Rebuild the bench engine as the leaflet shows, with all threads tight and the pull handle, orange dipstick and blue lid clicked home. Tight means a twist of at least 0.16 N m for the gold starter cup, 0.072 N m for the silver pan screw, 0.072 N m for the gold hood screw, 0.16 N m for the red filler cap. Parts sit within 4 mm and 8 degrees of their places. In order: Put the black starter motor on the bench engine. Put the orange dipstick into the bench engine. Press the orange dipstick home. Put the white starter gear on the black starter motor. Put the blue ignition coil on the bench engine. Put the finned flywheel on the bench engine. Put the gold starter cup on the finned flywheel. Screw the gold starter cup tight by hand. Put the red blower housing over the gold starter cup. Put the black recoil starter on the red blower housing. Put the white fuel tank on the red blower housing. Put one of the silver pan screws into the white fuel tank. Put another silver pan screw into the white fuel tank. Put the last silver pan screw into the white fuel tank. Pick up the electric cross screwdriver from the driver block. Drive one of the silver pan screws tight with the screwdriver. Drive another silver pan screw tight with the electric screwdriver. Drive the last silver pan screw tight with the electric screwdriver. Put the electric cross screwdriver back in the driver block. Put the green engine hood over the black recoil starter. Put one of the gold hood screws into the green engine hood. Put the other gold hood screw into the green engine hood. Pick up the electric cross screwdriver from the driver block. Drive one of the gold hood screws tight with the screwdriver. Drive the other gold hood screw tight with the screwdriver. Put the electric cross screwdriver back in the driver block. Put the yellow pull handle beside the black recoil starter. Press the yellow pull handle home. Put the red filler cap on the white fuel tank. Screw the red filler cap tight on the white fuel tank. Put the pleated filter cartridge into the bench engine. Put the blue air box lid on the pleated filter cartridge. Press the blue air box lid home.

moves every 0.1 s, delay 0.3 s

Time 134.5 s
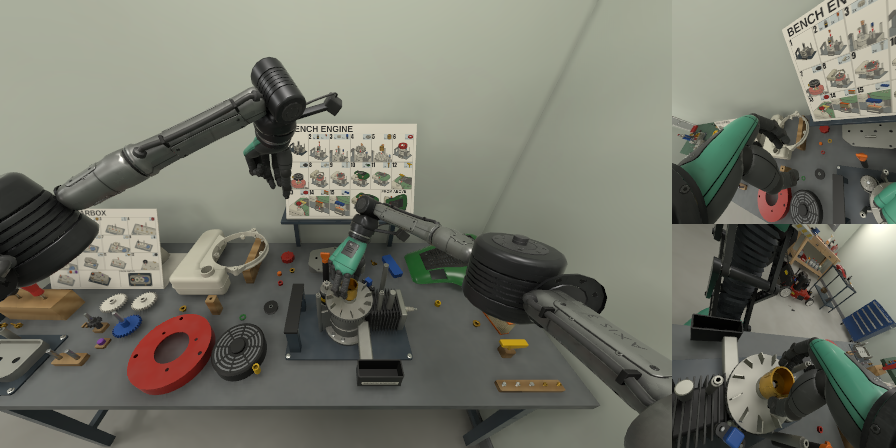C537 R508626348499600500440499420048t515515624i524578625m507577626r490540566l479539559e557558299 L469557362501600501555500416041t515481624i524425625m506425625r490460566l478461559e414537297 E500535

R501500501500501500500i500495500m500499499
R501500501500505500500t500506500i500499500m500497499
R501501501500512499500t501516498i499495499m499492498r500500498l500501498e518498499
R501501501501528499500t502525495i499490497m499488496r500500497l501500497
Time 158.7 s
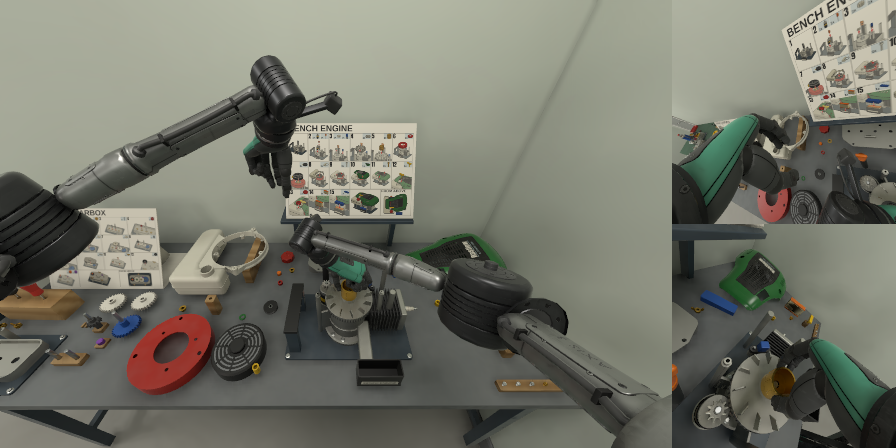C537 R508627349500600500600500503038t511519624i524570625m506573625r490542556l478541551e548567296 L469557362501600501555500416041t515481624i524425625m506425625r490460566l478461559e413537296 E500535

hold
Rt507526493i497486496
Rt506523495i498488497m500489496
Rt503510499i499495499m500495499
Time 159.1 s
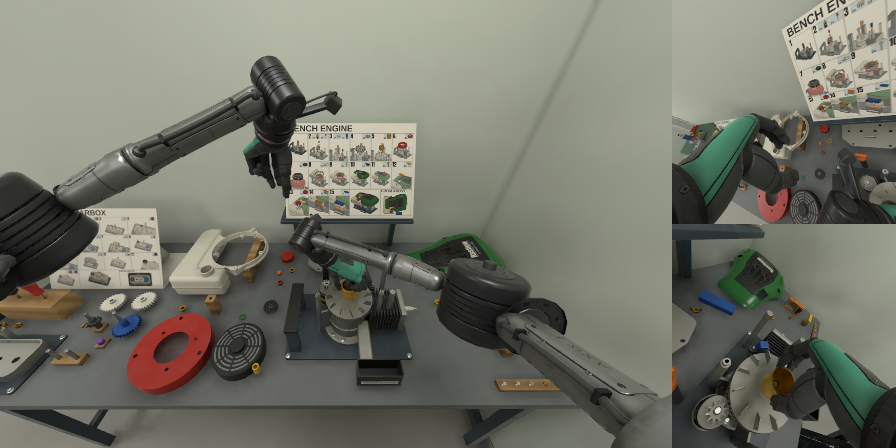C537 R508626349500600500600500504038t513519624i525571626m506572625r490543556l478541551e548567296 L469557362501600501555500416041t515481624i524425625m506425625r490460566l478461559e413537297 E500535

Rt500499500i500501500m500501500
Rt500499500
Rt500499500i500502500m500502500
Rt500498500i500502500m500502500
Rt501496500i500505500m500504500
R500494500500501500500t502492500i499511500m500509500r500500503l501498503e502494502
R500487500t502494500r500498506l501498505e504486505
R501479500t501497500i499506500r501496505l500499504e506477509
R500473500t501500500r500498505l500500502e507473509
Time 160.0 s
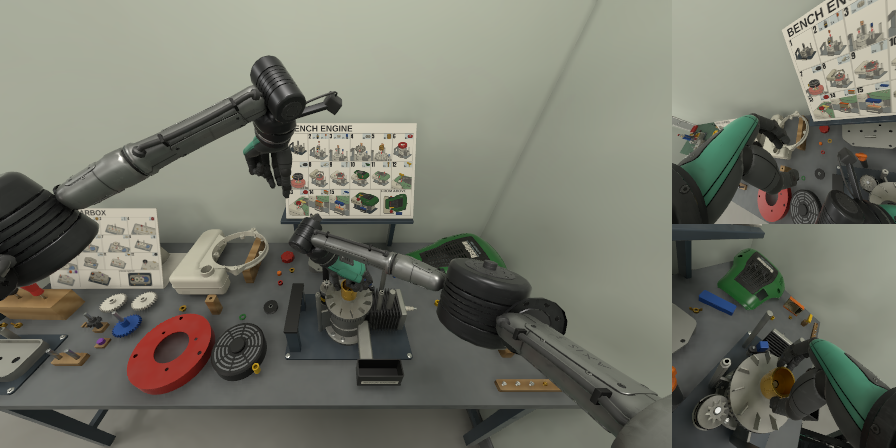C537 R508626349500600500600500504044t512516625i525574626m506575626r490543556l478541551e548567296 L469557362501600501555500416041t515481624i524425625m506425625r490460566l478461559e413537297 E500535

R500476500r500501503l500500502e505477507
R500483500r500501503e502483505
R500491499r500500502e501489503
Rl500500502e501496501 L500499500
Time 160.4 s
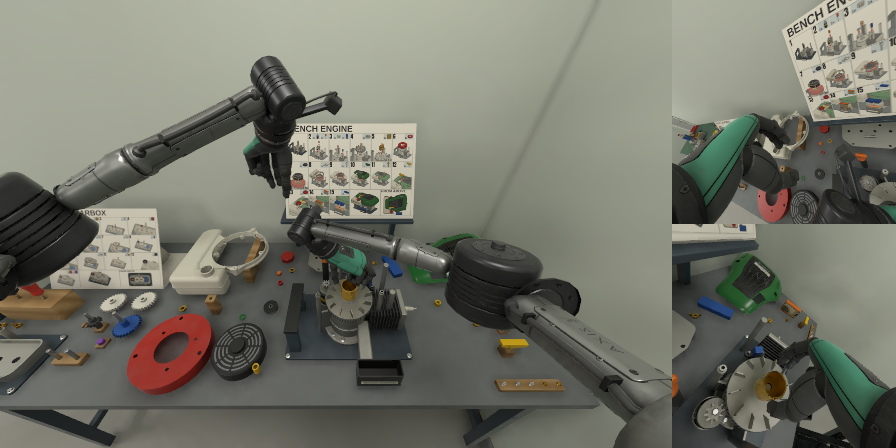C537 R508618349500600500600500503059t514510625i524584626m506584626r490540562l478540555e550559299 L469557362501600501555500416041t515481624i524425625m506425625r490460566l478461559e413537297 E500535

Rr500499501
Rr500500501
Rr500500501l501500501 Lt500502500i500498500m500498500
L493499502t500508500i500493500m500493500e494495497
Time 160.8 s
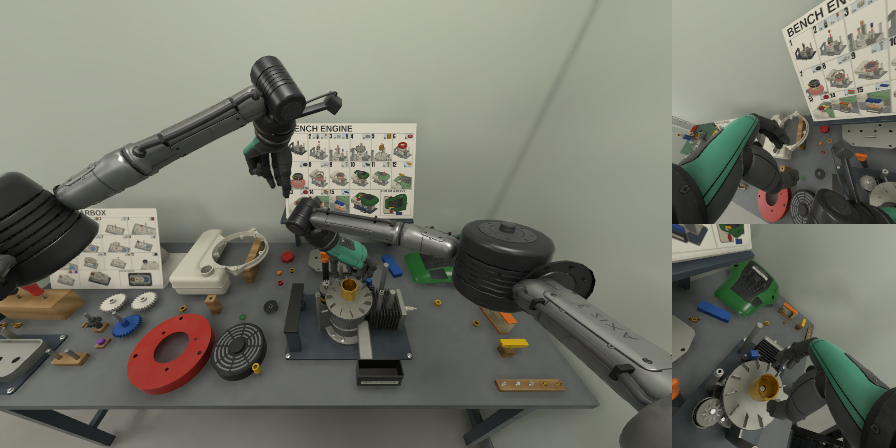C537 R508614349500600500600500503059t515510625i524584626m506584626r490541565l478539557e551554300 L469557362501600501555500416041t515481624i524425625m506425625r490460566l478461559e413537297 E500535

R500500500 L482500504t500513500i500488500m500487500e486491493
L470509503t500514500i500487500m500486500e477498488
L461521500500501500500i500491500m500491500e470509483
L458531498499504500500e464515477
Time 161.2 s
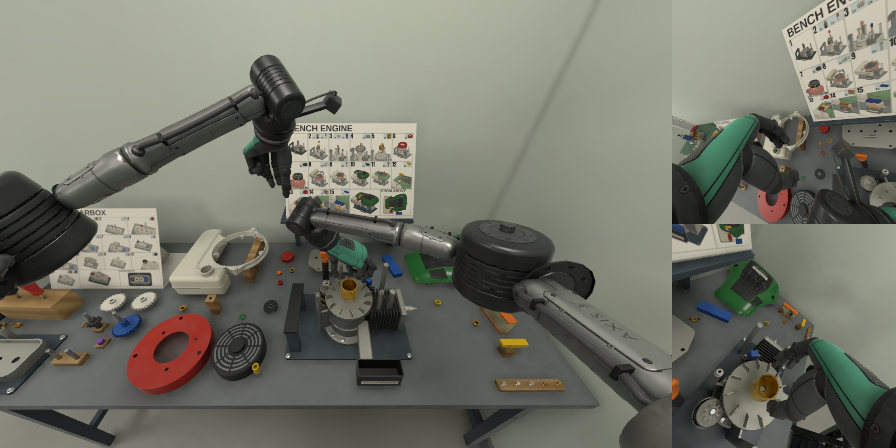C537 R508614349500600500600500503059t515510625i524584626m506584626r490540566l479539559e551554300 L468557362501600501555500416045t515483625i524423625m506423625r490460566l478461559e413536296 E500535

L460536496499507499500
L463538494498510499500
L465537493498511500500
L465539492498511500500
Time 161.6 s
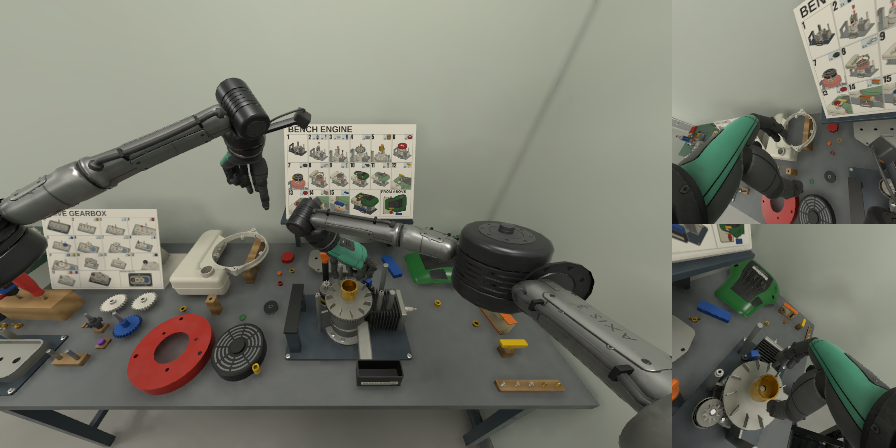C537 R508614349500600500600500503059t515510625i524584626m506584626r490540566l479539559e551554300 L453565363501600501553500415071t515496625i524410625m506410625r490460566l478461559e401538290 E500535

L466540492498511499500
L466540492498512499500
L466540492498512500500
L466540491498511500500
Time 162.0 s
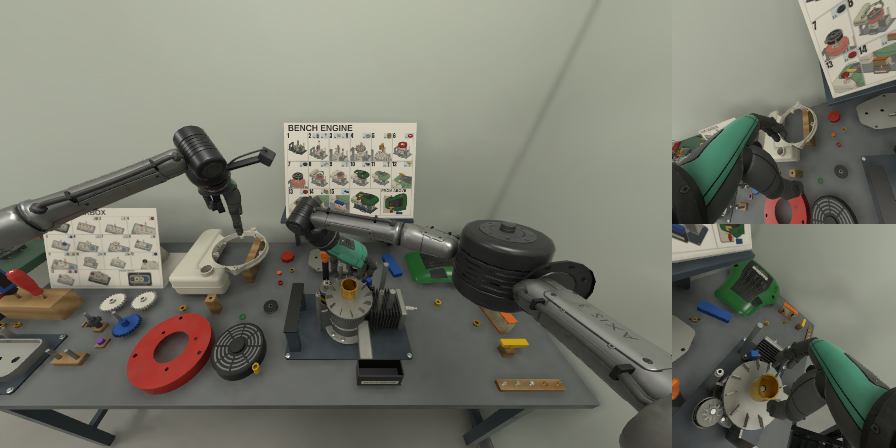C537 R508614349500600500600500503059t515510625i524584626m506584626r490540566l479539559e551554300 L438581360502600498540498408072t515497625i524410625m506410625r490460566l478461559e387545277 E500535

L467541491499511500500
L467541491499511500500
L467540491498512500500
L467540492498511500500
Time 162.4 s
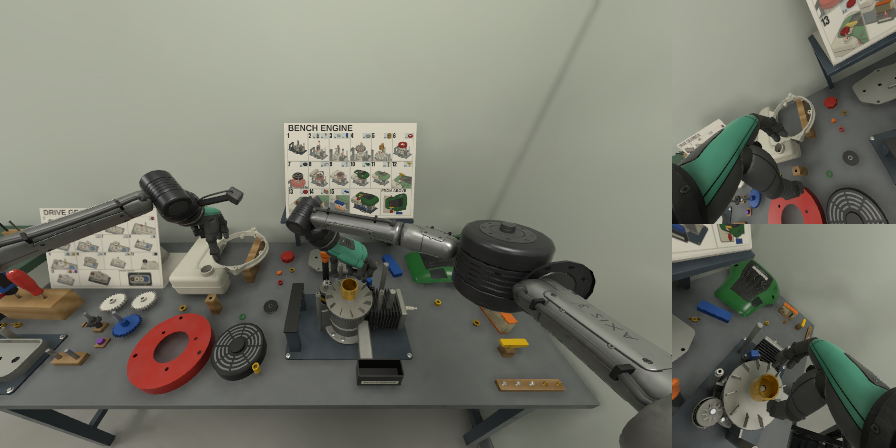C537 R508614349500600500600500503059t515510625i524584626m506584626r490540566l479539559e551554300 L423598357502600495523495403072t515497625i524410625m506410625r490460566l478461559e379548265 E500535

L467541492498510500500
L467541491499508500500
L466540491
L466539491500502500500
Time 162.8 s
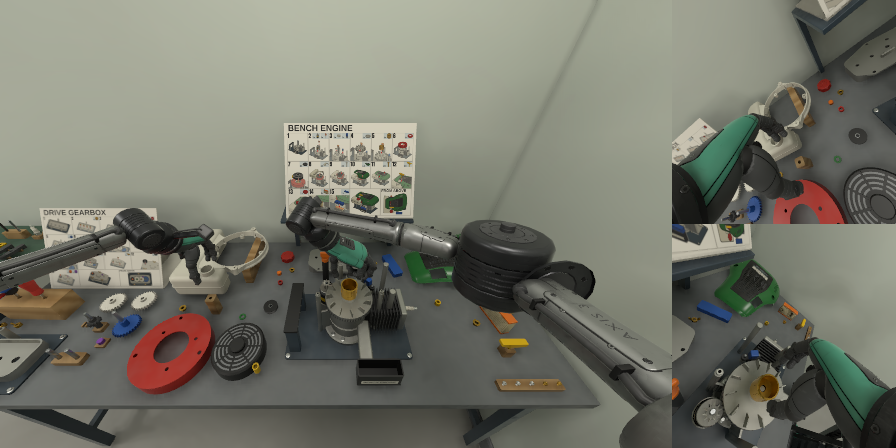C537 R508614349500600500600500503059t515510625i524584626m506584626r490540566l479539559e551554301 L409615354501600492507492401072t515497625i524410625m506410625r490460566l478461559e376549257 E500535

L466539491
L468536492
L471532493
L478523495
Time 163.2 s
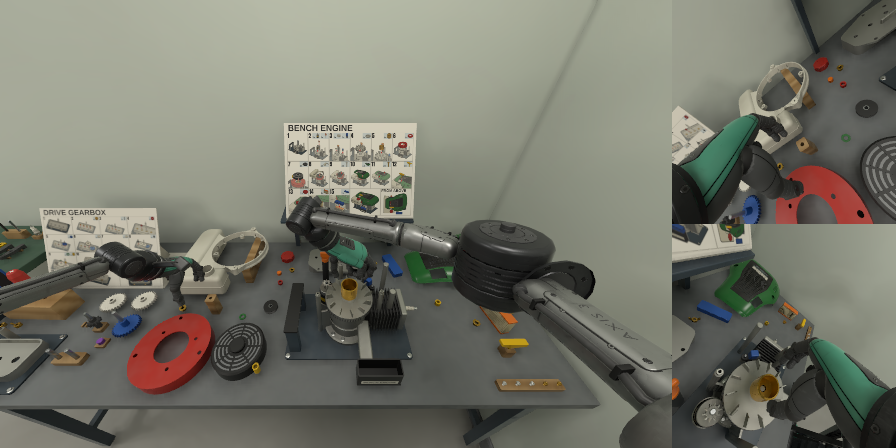C537 R508614349500600500600500503059t515510625i524584626m506584626r490540566l479539559e551554300 L395633350500600491499491400072t515497625i524410625m506410625r490460566l478461559e375552253 E500535

L485514496
L493506498
hold
hold
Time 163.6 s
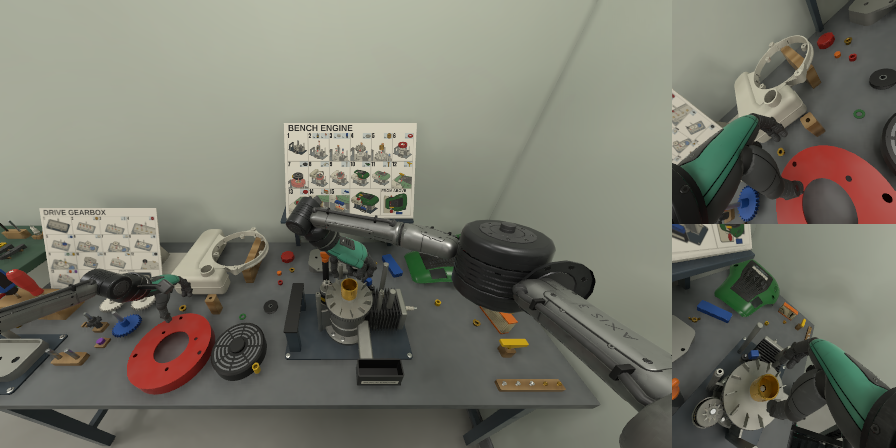C537 R508614349500600500600500503059t515510625i524584626m506584626r490540566l479539559e551554300 L383645348500600491499491400072t515497625i524410625m506410625r490460566l478461559e376555254 E500535

hold
L500500500
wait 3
L502507499
L503516498e504504506
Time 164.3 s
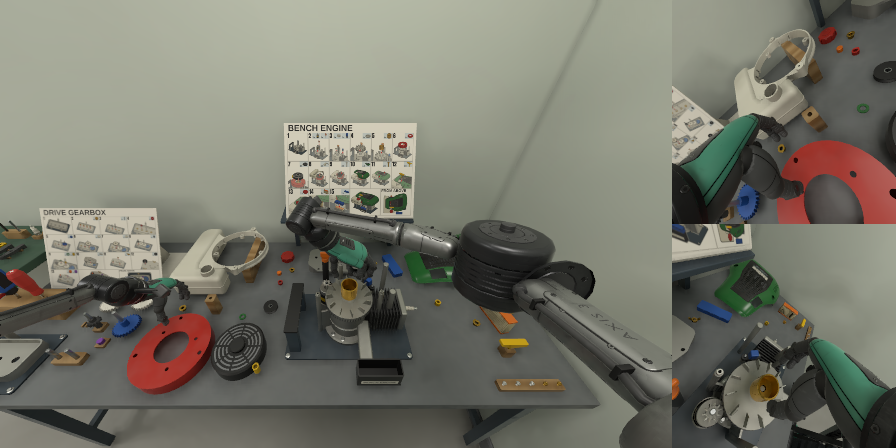C537 R508614349500600500600500503059t515510625i524584626m506584626r490540566l479539559e551554300 L381648347500600492499492400072t515497625i524410625m506410625r490460566l478461559e376556254 E500535

L504526497499499500500
L505530498
L504531497
L501525499t500497500i500503500m500503500
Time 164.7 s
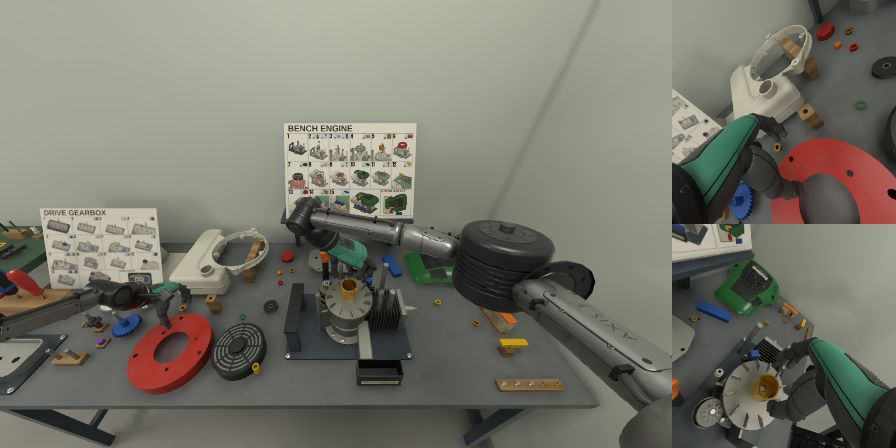C537 R508614349500600500600500503059t515510625i524584626m506584626r490540566l479539559e551554301 L381653347500600491499491400072t515497625i524410625m506410625r490460566l478461559e377557255 E500535

L500518499t500492500i500508500m500508500
L500512500t500488500i500512500m500512500
L500506500t500494500i500506500m500507500
Lt500495500m500502500r500500499
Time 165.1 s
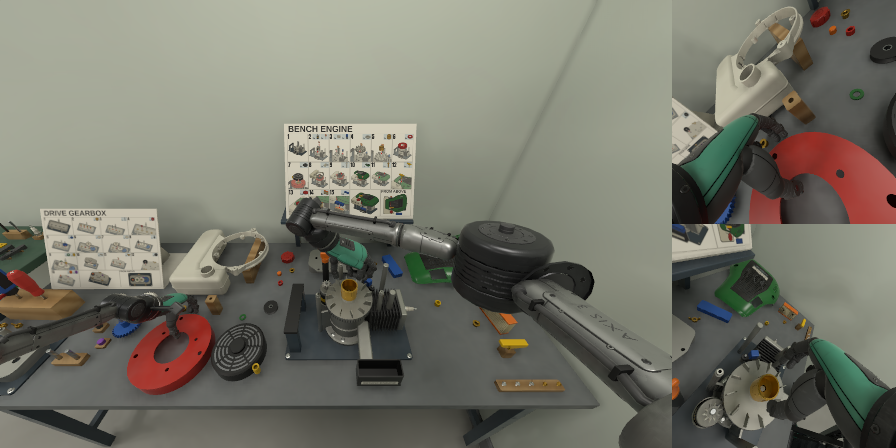C537 R508614349500600500600500503059t515510625i524584626m506584626r490540566l479539559e551554300 L383665346500600491500491400070t515496625i524411625m506411625r490460566l478461559e381563259 E500535

Lt500490499i500504500m500503499r500500497l500500498
Lt501483498i499508500m500507499l501500497
Lt501483498i499509499m500508498r500500497
L500500500t501482497i499511498m500511498r500500497l501499498
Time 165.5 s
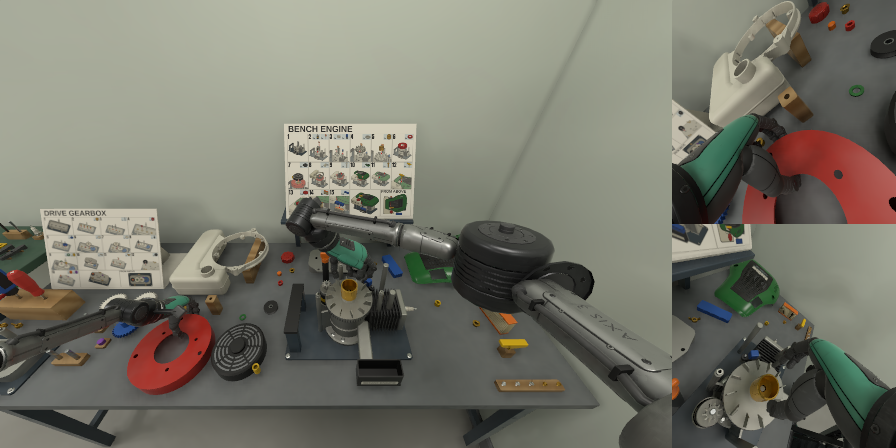C537 R508614349500600500600500503059t515510625i524584626m506584626r490540566l479539559e551554300 L383667346500600491500491400054t515488625i524419625m506419625r490460566l478461559e382566260 E500535

Li499512498r500500497l501500498
Lr500500497l500500498
Li499510499r500500497l500500498
hold
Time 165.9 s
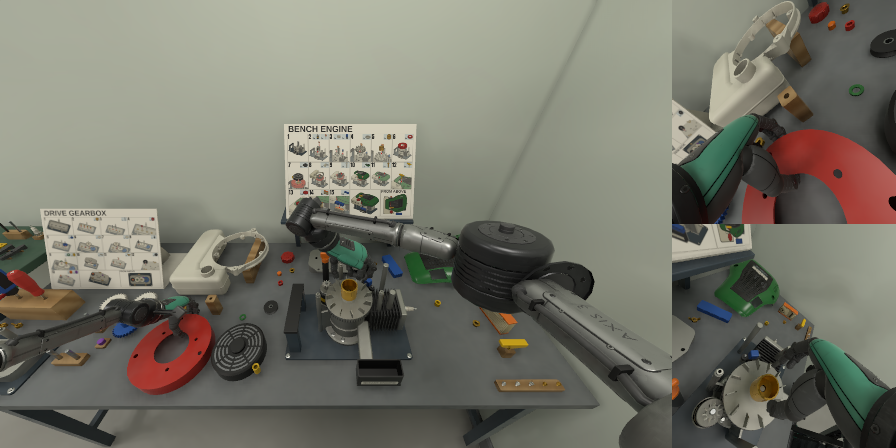C537 R508614349500600500600500503059t515510625i524584626m506584626r490540566l479539559e551554300 L383668346500600491500491400051t515485624i524420625m507420625r490460561l479460556e382566260 E500535

Lr500499498l500499498
hold
R501500500500499500500 L500498500
R506499500500497500500 L500489500r499499499l500499498
R511498500500494500500e515494502 L501478500
R518498500500490500500e524488502 L506465502
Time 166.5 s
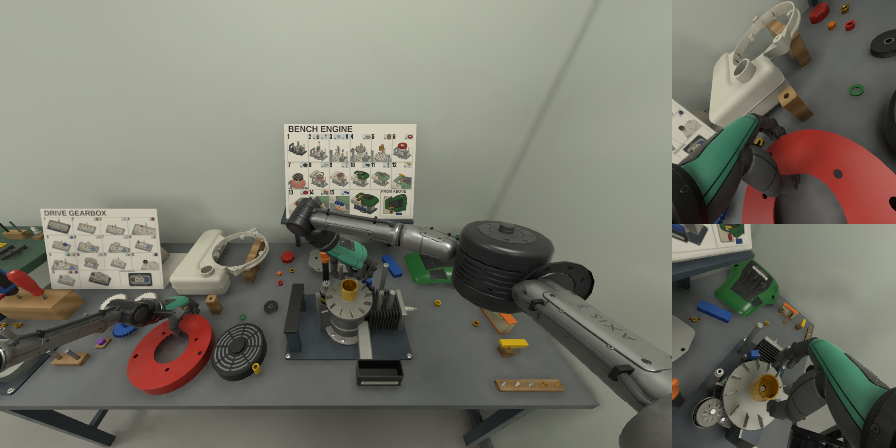C537 R508614349500600500600500503059t515510625i524584626m506584626r490540566l479539559e551554300 L383668346500600492500492400050t515486624i524420625m507420625r490460558l479460553e382566260 E500535

R522498499500487500500e531488500 L513457503r500499499
R525497499500486500500e533485499 L524456506
R527498499500485500500e532484498 L535462507
R527498500499484500500e534484495 L543468509
